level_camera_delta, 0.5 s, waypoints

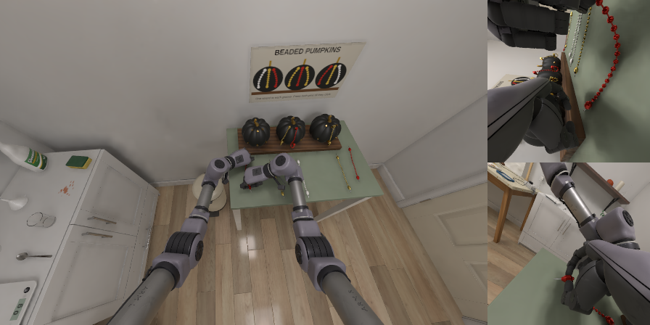R 24 730 288, -19 98 -4, -98 -19 -6, 1, tips 15 34 108, 22 56 109, 5 45 63, -12 43 56, -28 41 51. L 0 733 458, 4 71 70, -98 17 -12, 11, tips 15 -28 108, 22 -64 110, 5 -43 74, -11 -40 66, -27 -38 59. Base. Head 0 60. Camera 1592, 0 87 50, 100 0 0

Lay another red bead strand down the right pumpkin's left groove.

R504494507532481514499t501506497i499494497m500500500r500500500l500499501 L510508488500500501501t500501500i500500500m500500500r500500500l500500500 B500500500
